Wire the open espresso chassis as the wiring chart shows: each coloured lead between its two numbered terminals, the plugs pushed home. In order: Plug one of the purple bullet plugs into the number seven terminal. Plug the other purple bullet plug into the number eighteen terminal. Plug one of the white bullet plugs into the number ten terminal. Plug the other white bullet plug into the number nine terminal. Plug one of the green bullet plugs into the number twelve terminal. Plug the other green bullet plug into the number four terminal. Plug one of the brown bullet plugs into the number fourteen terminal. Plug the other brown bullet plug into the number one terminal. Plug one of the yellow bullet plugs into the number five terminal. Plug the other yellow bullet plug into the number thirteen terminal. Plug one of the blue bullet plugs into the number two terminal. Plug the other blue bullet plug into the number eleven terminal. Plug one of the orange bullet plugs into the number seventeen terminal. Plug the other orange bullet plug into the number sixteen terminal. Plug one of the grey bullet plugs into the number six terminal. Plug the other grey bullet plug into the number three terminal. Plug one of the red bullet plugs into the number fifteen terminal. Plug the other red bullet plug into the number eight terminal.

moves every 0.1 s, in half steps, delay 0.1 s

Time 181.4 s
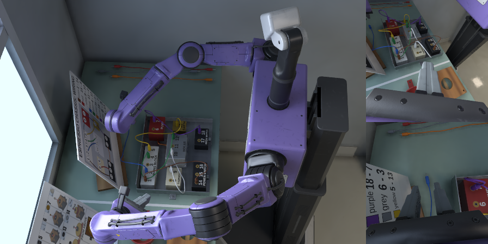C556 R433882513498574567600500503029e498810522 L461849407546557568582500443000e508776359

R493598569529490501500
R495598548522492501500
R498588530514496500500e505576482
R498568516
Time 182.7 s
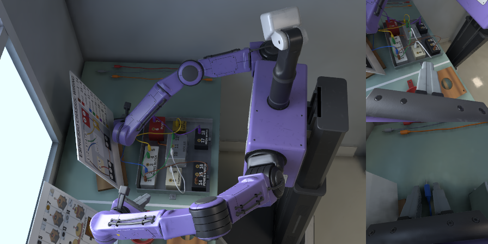C556 R432904525494562578600500508011e498828519 L461849407546557568582500443000e508776359

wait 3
R500488500500500500500
R500470500
R503436500
R507406497
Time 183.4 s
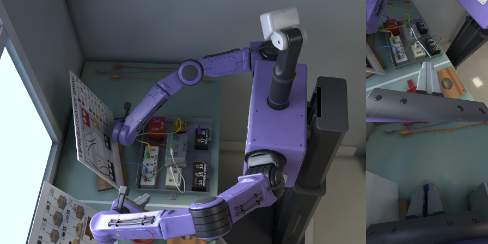C556 R432903525494562579600500508011e498827519 L461849407546557568582500443000e508776359

R515376489491500499500e498394548
R525360478480500498500e508376562
R537358468465492495500e523368589
R548364456451482493500e537372607
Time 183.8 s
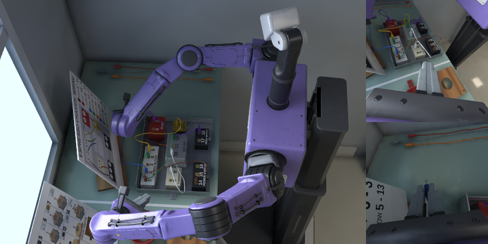C556 R433890524493563577600500509011e497812526 L461849407546557568582500443000e508777359

R556380449444470490500e548396619
R558398445440464487500
R557416447440458485500
R556430449441456480500
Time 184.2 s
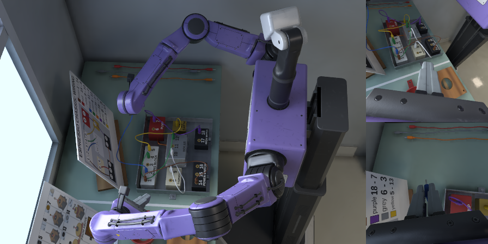C556 R441868516488583555598500521011e503795542 L461849407546557568582500443000e508776359

R555444450442454479500
R553454449444454475500
R552464451446452472500e527530566
R549472451449452469500
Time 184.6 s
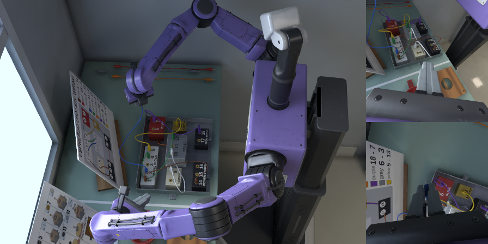C556 R450858509488596524590500544011e511792557 L461849407546557568582500443000e508776359

R546480452451450465500
R543488452453450462500
R542494451457450460500
R540502450458448458500
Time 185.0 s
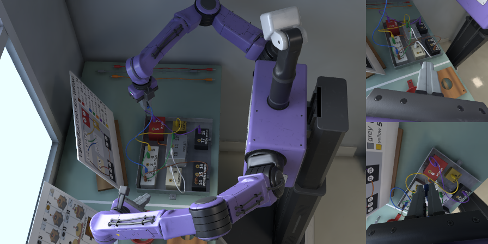C556 R457855501503600498575499566011e513798564 L461849407546557568582500443000e508776359

R538510449462448456500
R537516448468448455500e462546456
R538526446472446453500
R538536443476446454500
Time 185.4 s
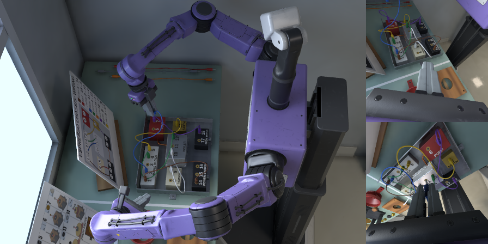C556 R463856493529594482554499584011e509803561 L461849407546557568582500443000e508776359

R539554442483442459500
R539572442488440465500
R533592450493448475500
R526604462496460488500
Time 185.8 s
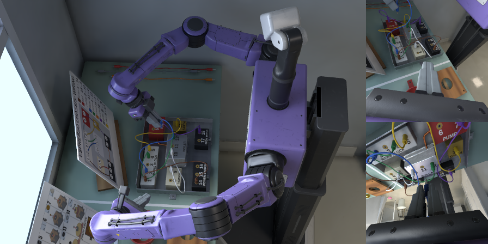C556 R469863485555582486526499597011e502811548 L461849407546557568582500443000e508776359

R517592480498476496500e488562462
R511570491
R514542498
R524522497
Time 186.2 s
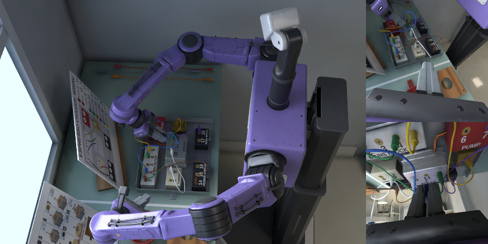C556 R472877480561579495509500600011e499820540 L461849407546557568582500443000e508776359

R531512497
R531506497
R523502499
hold
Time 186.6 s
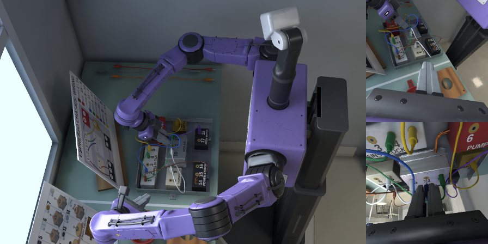C556 R476880479561579495508500600011e500822542 L461849407546557568582500443000e508776359

hold
hold
hold
R503506500500498497500
R503512500
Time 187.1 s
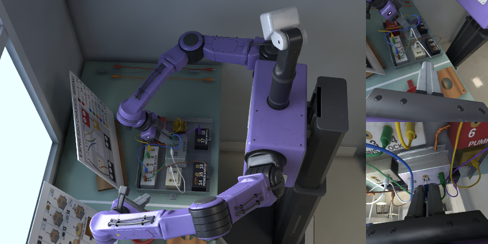C556 R478880479561579495508500600011e500822543 L461849407546557568582500443000e508776359

R503518500
R501520498501500498500
hold
hold
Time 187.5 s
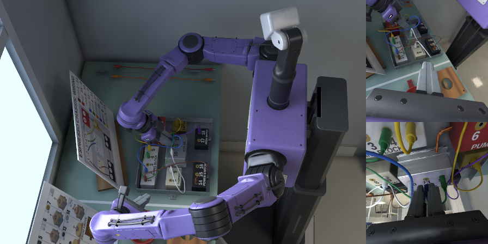C556 R478882479562578495507500600011e500823543 L461849407546557568582500443000e508776359

hold
hold
R503512500
R503520500
R503526500
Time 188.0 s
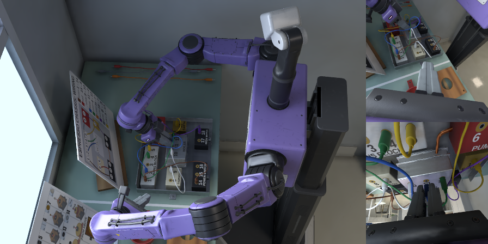C556 R478883479562578495508500600011e500824542 L461849407546557568582500443000e508776359

R501526498
hold
hold
hold
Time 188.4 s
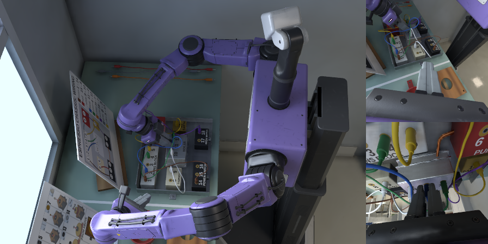C556 R478886479563578495508500600011e500825541 L462849407546557568582500443000e508776359

R503512500
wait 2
R503506500500500500500
R503502500500498500510
R501500498500498500508
hold
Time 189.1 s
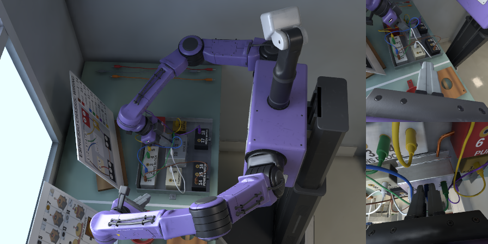C556 R478886479563577496508500600019e500825541 L461849407546557568582500443000e508776359

R500496500500500500500
R499496502
R496486502
R489470502e500488500
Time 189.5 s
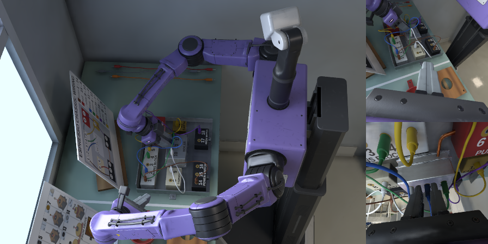C556 R478886479563577496507500600019e500825541 L461849407546557568582500443000e508776359

R478440507
R468412514499500504500
R459388530501500520500
R456378545504502539500e518418554
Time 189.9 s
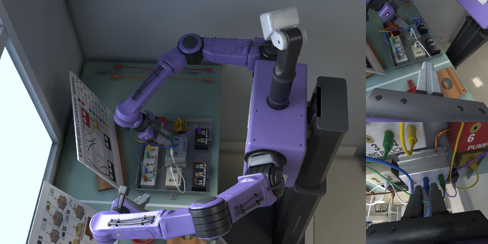C556 R475879480563578496507500600019e499821541 L461849407546557568582500443000e508776359

R461390556506514553500e533428585
R470410560509526560500
R477434560512540560500
R483450559513546558500
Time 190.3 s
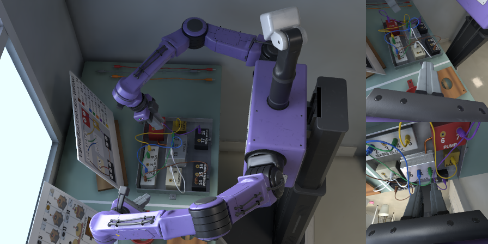C556 R469862487543590495513499599019e503810551 L461849407546557568582500443000e508776359

R489462558517552556500
R491468557521554554500e557466572
R496474558523556551500
R499480558525556547500
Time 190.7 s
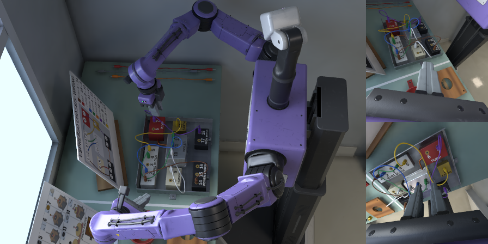C556 R467855497512599496538499592019e512803565 L461849407546557568582500443000e508776359

R501484557529556545500
R504488557533558540500
R505490555535558537500
R507494556537560534500e509446480
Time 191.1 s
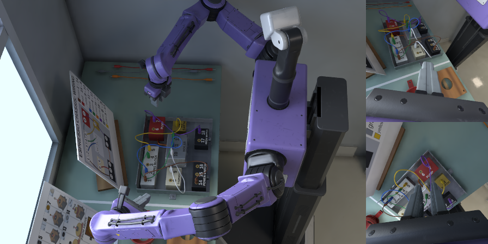C556 R467852506488599511565499576019e518796570 L461849407546557568582500443000e508776359

R508498555540560530500e500444466
R508500555542562527500e493440451
R511502554543562523500e487436435
R511504554545564519500e483438424
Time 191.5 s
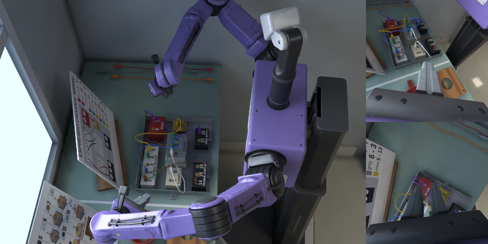C556 R468852514479591536586499551019e519788567 L461849407546557568582500443000e508776359

R512506555546564515500
R512508555545566509500
R514512554544566507500
R514514554542568503500
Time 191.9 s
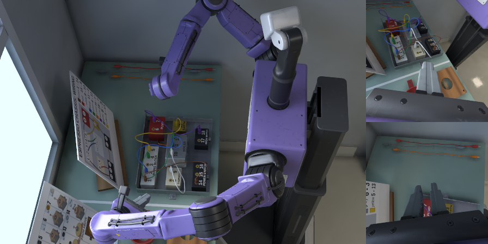C556 R470853523488577562598499519019e517779555 L461849407546557568582500443000e508776359

R515516555542568500500e470490403
R515518555539570496500e468506409
R515522555536570491500e464522419
R515524555532570489500e463534427
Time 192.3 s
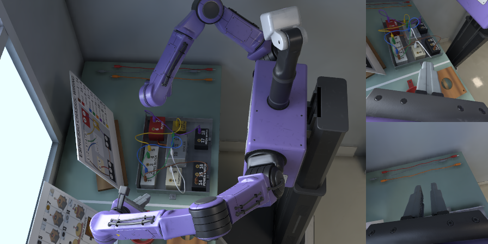C556 R472855531514561578598499482019e512776540 L461849407546557568582500443000e508776359

R517528556527572490500e464544443
R520532558521572491500e464552460
R521536561515574493500e469556485
R521540564508576496500e473558508
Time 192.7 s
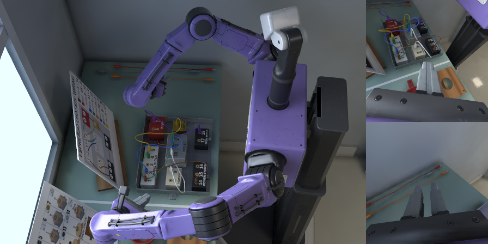C556 R475860540548547574584499446019e507782530 L461849407546557568582500443000e508776359

R524544566504578498500e476560527
R526548567500578500500
R529554570500578500500
R533560572500578500500
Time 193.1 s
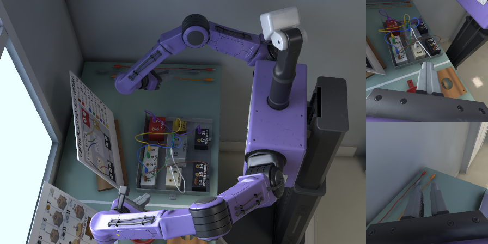C556 R478866550575544550555500417019e503791532 L461849407546557568583500444000e508776359

R537566575500578500500
R542576576502576501500
R550588582500564503500
R557598582502550501500
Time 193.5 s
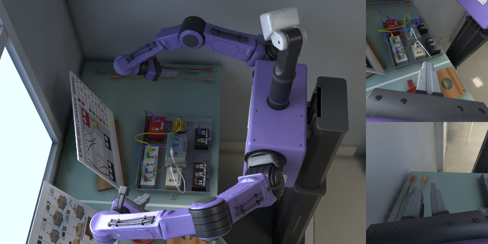C556 R483876561589543515516500401019e501802541 L461849407546557568583500444000e508776359

R555590571500530500500
R546572552500516500500
R530544531
hold
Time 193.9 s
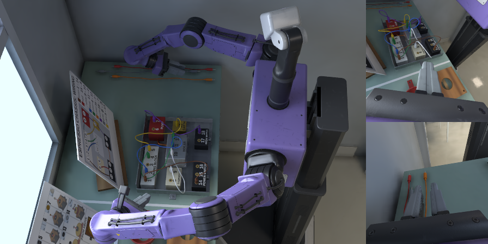C556 R491889571590543495495500400019e503813552 L461849408546557568583500444000e508776359

hold
R502504501
Re504500508
hold
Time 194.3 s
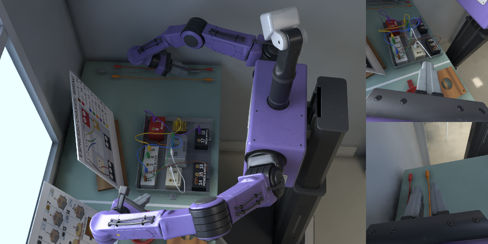C556 R493893574590544494493500400019e503814553 L461849407546557568582500443000e508776359

hold
hold
hold
R523504499
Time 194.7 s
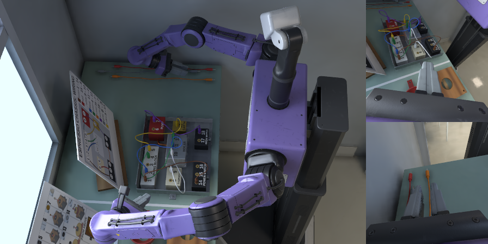C556 R493893574590544494494500400019e504815554 L461849407546557568582500443000e508776359

R549512496
R588522493500502503500
R613530492
R616538491499502504500
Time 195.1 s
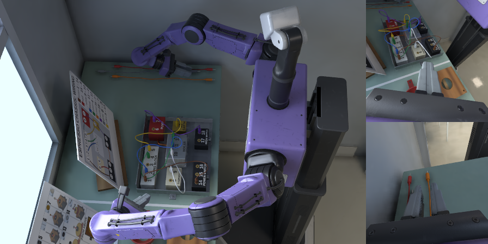C556 R497894574590544494493500400019e505810556 L461849407546557568582500443000e508776359

R601544493
R568544494
R539538496
R518524498
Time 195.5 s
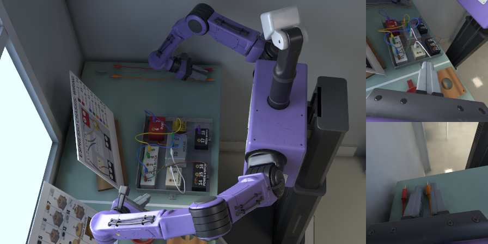C556 R515901573589545493492500400019e508805561 L461849407546557568582500443000e508776359

R508514499
hold
hold
hold
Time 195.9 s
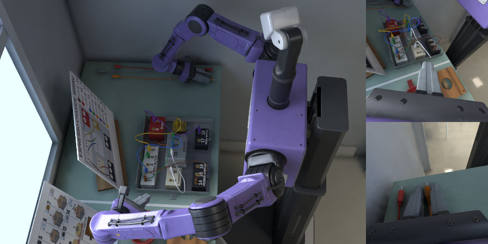C556 R518904572589545493492500400019e508806561 L461849407546557568582500443000e508776359

R500502500500500500482
hold
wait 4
R490492500
R478478497
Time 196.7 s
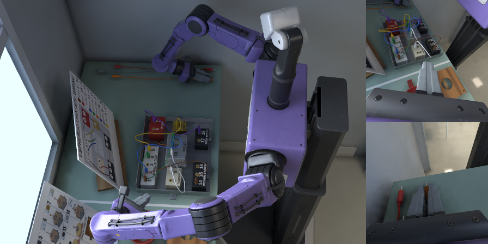C556 R518904572589545493492500400010e508806561 L461849407546557568582500443000e508776359

R457452484e498476489
R440428467
R431408439501500506500
R431396414501498513500
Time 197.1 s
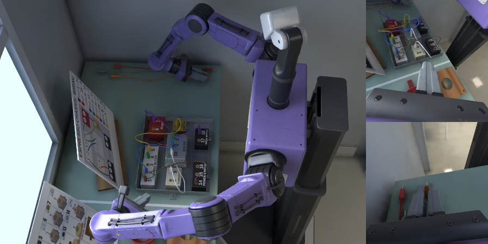C556 R513898571589546493493500400010e508803559 L461849408546557568582500443000e508776359

R444400399499482522500
R458410392499464529500
R473426396497446535500e536386442
R481436401496438537500
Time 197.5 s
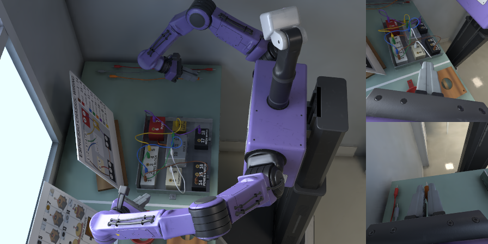C556 R503883557584554500500500400010e509788551 L461849407546557568582500443000e508776359

R488446409492432536500
R492452414489430534500
R497458417484428533500
R500462420483428532500e558434484
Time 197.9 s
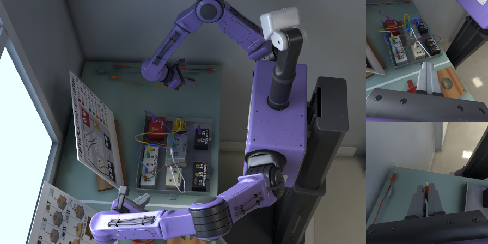C556 R500875544570568522530500404010e516772543 L461849407546557568582500443000e508777359

R502466423479428529500e558444497
R505470427479428527500e557454509
R506472433476428524500e555464519
R507474434475428522500e553472530
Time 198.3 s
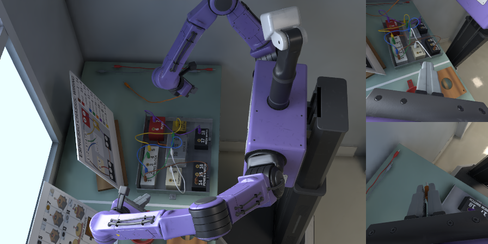C556 R501869530542582539567500426010e525763541 L461849407546557568582500443000e508776359

R508476437472428519500
R508480440470428515500
R508482444469428513500
R509484445467428509500
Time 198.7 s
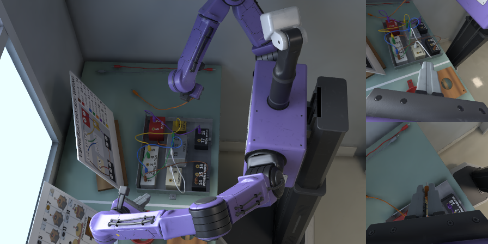C556 R502865520518591538590500457010e533759547 L461849407546557568582500443000e508776359

R508486447467428506500
R507488449466428503500e518534579
R507490451467428501500e511544579
R506494453468428497500
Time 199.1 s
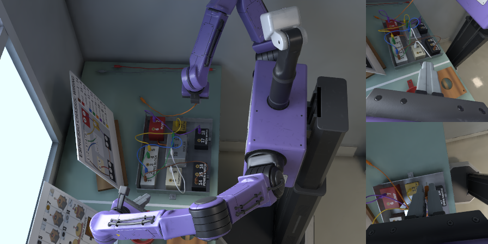C556 R503862511502597525600500495010e538761557 L461849407546557568582500443000e508776359

R505496455467428494500
R504498456468428490500
R504502456468428487500
R503506458469428485500
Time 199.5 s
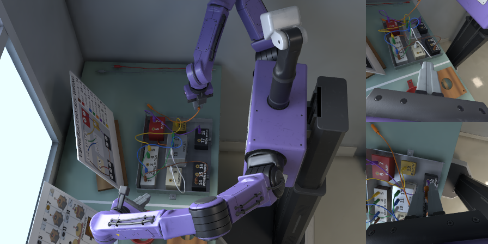C556 R504862504498600508594500534010e538769568 L461849407546557568582500443000e508776359

R500510458471428482500e465566532
R500512458475428480500e456564521
R500516458477428477500e447562506
R500522461478426475500e441556490
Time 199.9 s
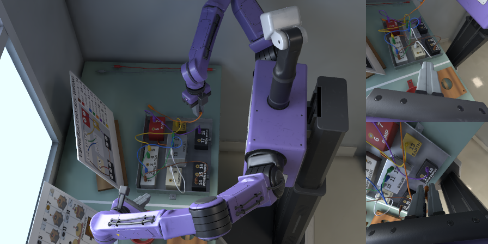C556 R504863498507599493574499567010e533779573 L461849407546557568583500443000e508776359

R500530461481428472500e433554477
R500538461482428470500
R502550462486428468500
R504562466487430469500
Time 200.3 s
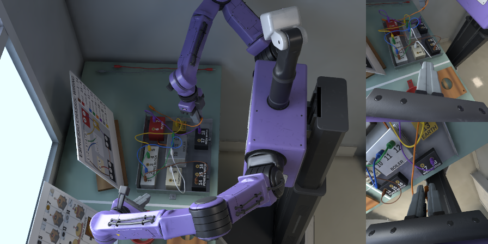C556 R504866492523597489547499588010e523787570 L461849407546557568582500443000e508776359

R507584476491444474500
R510598485494462481500
R511592495
R509572501499492494500e480550491
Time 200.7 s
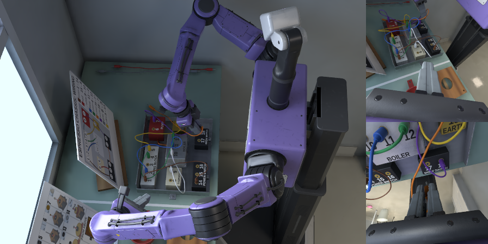C556 R505878487542590495512500599010e511797562 L461849407546557568582500443000e508776359

R499544509
R489522512
R482510515
R481506513
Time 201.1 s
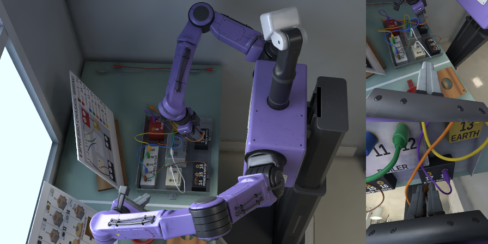C556 R505887488545589496508500600010e509804561 L461849407546557568582500443000e508777359

hold
hold
R498500503
hold
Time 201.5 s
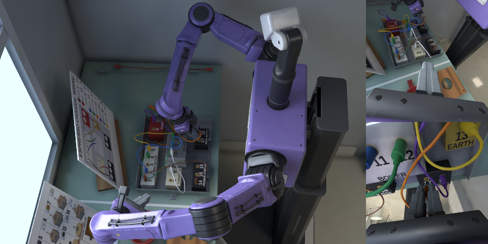C556 R503888489545589496508500600010e509804561 L461849407546557568582500443000e508777359

hold
hold
hold
hold
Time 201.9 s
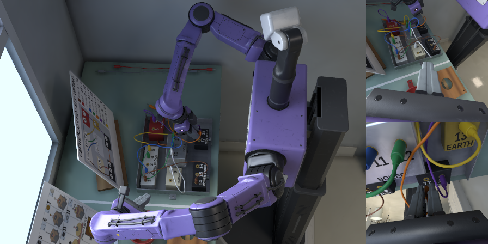C556 R503888490545589497508500600010e509804561 L461849407546557568582500443000e508777359

hold
hold
hold
hold
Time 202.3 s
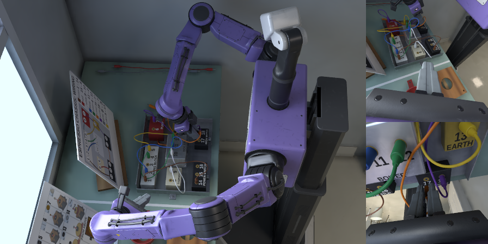C556 R503888490545589497508500600010e509804561 L461849407546557568582500443000e508777359

hold
hold
hold
hold
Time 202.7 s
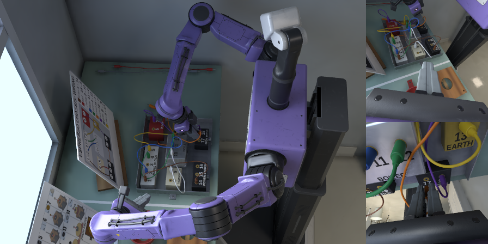C556 R503888490545589497508500600010e509804561 L461849407546557568582500443000e508777359

hold
hold
R500506500498500499500
R503512500
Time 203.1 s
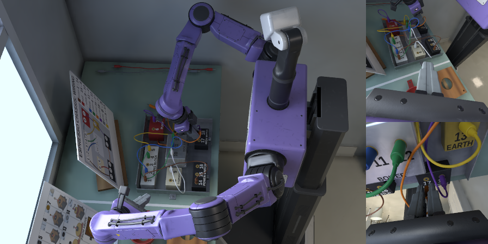C556 R503888490545589497508500600010e509804561 L461849407546557568582500443000e508777359

R502518501500500497500
R502520501
R500516500
hold
